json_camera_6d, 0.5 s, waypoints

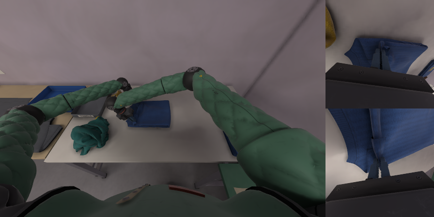R -220 91 820, 43 59 68, 90 -28 -33, 8. L -213 -62 947, 42 59 69, 91 -27 -32, 3. Base. Head 0 49. Camera 723, 1 -65 -76
{"right": {"position": [-0.220, 0.091, 0.820], "rotation": [0.001, -0.754, 0.657, 0.901, -0.284, -0.327], "gripper": 0.008}, "left": {"position": [-0.213, -0.062, 0.947], "rotation": [0.002, -0.760, 0.650, 0.905, -0.275, -0.324], "gripper": 0.003}, "base": [0.000, 0.000, 0.000], "head": [0.001, 0.849]}

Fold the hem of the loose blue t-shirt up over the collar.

{"right": {"position": [-0.212, 0.089, 0.817], "rotation": [-0.001, -0.757, 0.653, 0.985, -0.112, -0.129], "gripper": 0.060}, "left": {"position": [-0.203, -0.063, 0.946], "rotation": [0.002, -0.758, 0.653, 0.986, -0.108, -0.128], "gripper": 0.060}, "base": [0.000, 0.000, 0.001], "head": [0.001, 0.849]}
